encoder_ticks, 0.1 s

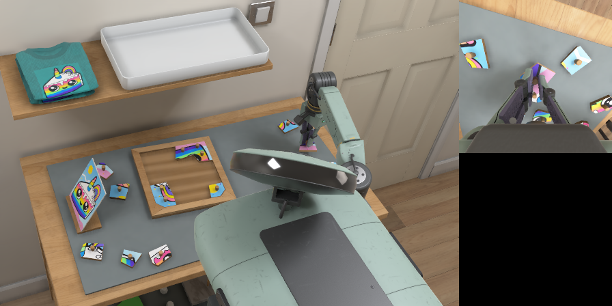R joints 79 99 -84 69 -84 99 -113, 675 -434 74, 0 -1 -100, -97 -24 0, 9. Torso joints 582. Base. Camera -504 512 1463, 62 -34 -71, -40 -91 9
2942,3175,1093,2828,1090,3173,764,9,582,0,0,2048

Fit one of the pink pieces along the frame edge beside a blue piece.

2930,3183,1095,2911,1115,3167,1101,6,582,0,0,2048
